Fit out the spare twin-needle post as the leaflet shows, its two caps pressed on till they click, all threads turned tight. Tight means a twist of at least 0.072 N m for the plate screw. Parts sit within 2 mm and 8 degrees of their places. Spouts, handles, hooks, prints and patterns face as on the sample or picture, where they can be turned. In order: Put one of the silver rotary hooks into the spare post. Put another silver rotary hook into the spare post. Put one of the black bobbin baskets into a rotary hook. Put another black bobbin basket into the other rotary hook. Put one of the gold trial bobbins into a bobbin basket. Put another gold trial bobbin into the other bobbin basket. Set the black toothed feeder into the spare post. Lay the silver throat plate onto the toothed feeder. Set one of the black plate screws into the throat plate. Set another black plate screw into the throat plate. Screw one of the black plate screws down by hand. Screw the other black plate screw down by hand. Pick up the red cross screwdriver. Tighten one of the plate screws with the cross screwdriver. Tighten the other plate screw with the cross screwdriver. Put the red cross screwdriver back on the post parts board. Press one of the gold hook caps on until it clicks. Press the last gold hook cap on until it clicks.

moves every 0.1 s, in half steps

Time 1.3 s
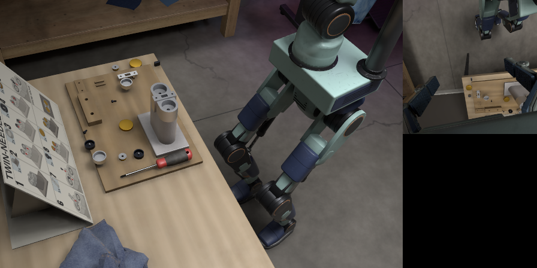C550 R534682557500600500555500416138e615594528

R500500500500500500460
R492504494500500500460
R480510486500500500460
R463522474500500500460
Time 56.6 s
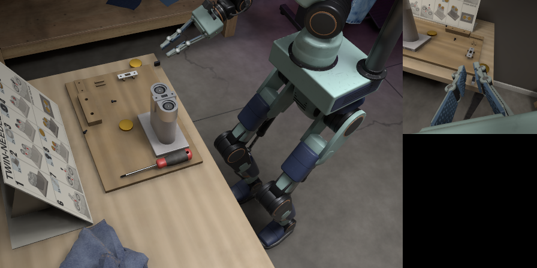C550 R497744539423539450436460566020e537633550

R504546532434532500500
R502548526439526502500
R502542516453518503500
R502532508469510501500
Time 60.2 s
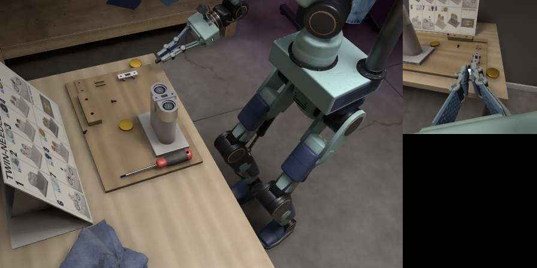C550 R494744530425539446434469569007e537631548

R503452444554456501500
R501454446550454504500
R502456448549450507500
R502458448549448509500
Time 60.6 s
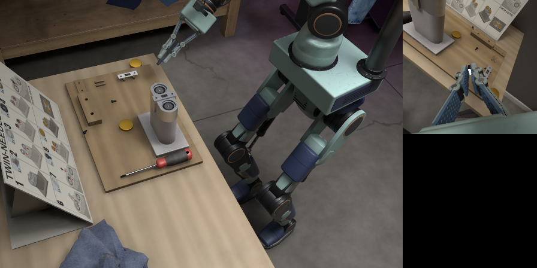C550 R495733518444559442419448526007e551611528

R502460448546448510500
R502460448544446512500
R502462448542446512500
R502462448540444513500
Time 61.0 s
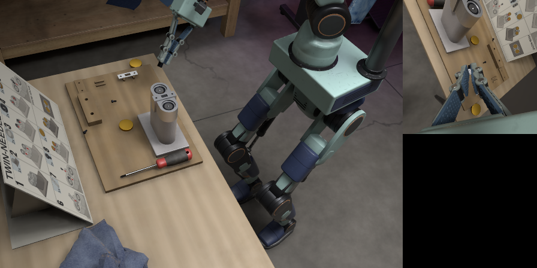C550 R495725508460574446424441475007e566601518

R502464448540444511500
R502466448538442511500
R503466446536442512500
R503468446536442512500
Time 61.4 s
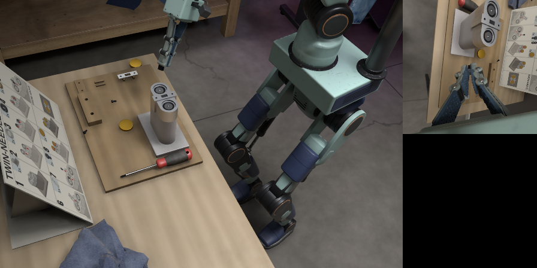C550 R495717496474586456450449430007e576597512

R505468443536440512500
R504468441536440512500
R506470439535440510500
R507472437535440508500
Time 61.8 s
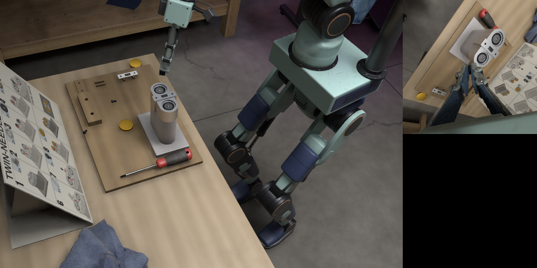C550 R496710483483594471491469405007e581596508

R507476435534440506500
R506488431534442504500
R505500435532448505500
R505514452523462503500
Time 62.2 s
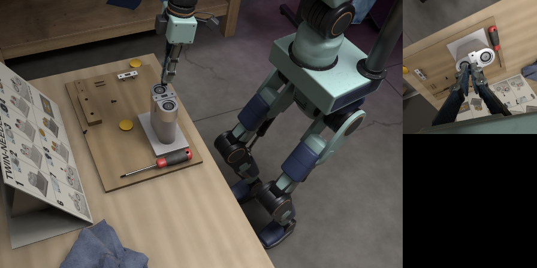C550 R497707469488599490533494406007e580597501

R505522476513478501500
R501518494
R500506498500498500500
hold
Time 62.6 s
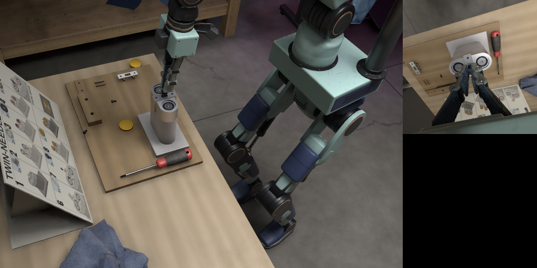C550 R498710466488599495542500409007e577599498

hold
R500506502
R500510502
R500508502
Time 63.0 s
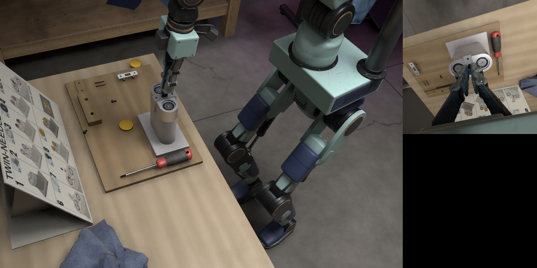C550 R498711466488599495542500409007e577599498

hold
hold
R500502500
hold
R500502500
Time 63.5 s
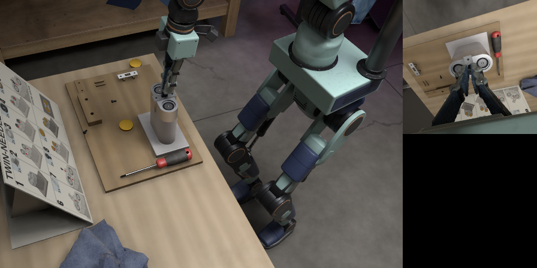C550 R498712466488599494542500409007e577599498

hold
hold
R500502500
R500504500
R500506500
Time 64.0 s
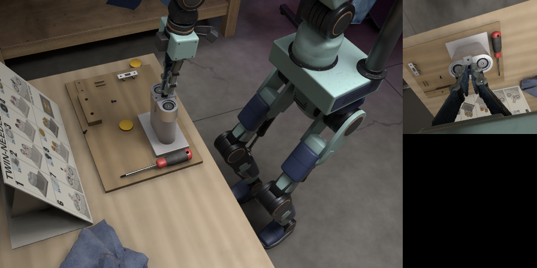C550 R498712466488599494542500409007e577599497

R500506500
R500508500
R500510500
R500512500
